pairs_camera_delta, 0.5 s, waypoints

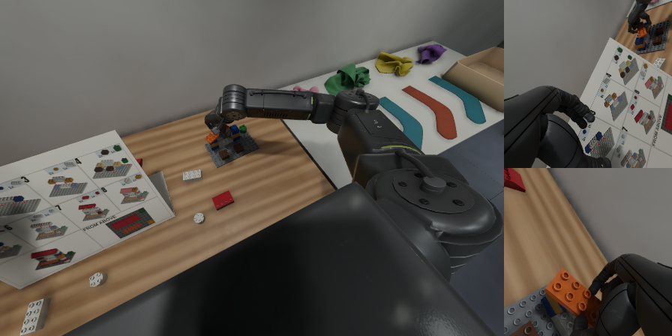R -128 -126 617, 0 50 87, -78 -55 31, 17, tips 14 18 91, 14 58 92, 5 37 53, -8 35 47, -18 35 42. L -489 74 237, 0 50 87, -13 86 -50, 44, tips 13 -11 104, 20 -67 105, 5 -68 106, -9 -34 55, -18 -33 50. Base. Camera 559, 0 -50 -86

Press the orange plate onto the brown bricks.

R: position x=+40 y=+47 z=+24 rotation rx=-0.1 ry=+9.7 rz=+16.6 grip=-15 thumb thumb_x=+0 thumb_y=+12 thumb_z=-4 index index_x=+2 index_y=-13 index_z=-5 middle middle_x=+0 middle_y=+0 middle_z=+0 ring ring_x=+0 ring_y=+0 ring_z=+0 little little_x=+1 little_y=-1 little_z=+1 | L: position x=-1 y=+0 z=+0 rotation rx=-0.4 ry=-0.4 rz=-0.3 thumb thumb_x=+0 thumb_y=+0 thumb_z=+0 index index_x=+0 index_y=-1 index_z=+0 ring ring_x=+0 ring_y=+0 ring_z=+0 little little_x=+0 little_y=+0 little_z=+0 | base forward=+0 left=+1 turn_left=+0.0
